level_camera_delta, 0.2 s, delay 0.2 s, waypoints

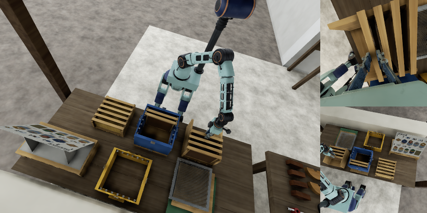R 513 1040 458, 0 100 0, -28 0 -96, 21. Base. Camera 1228, 12 83 54, 99 -15 0

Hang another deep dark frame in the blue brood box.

R499373500500500500479 B500500500
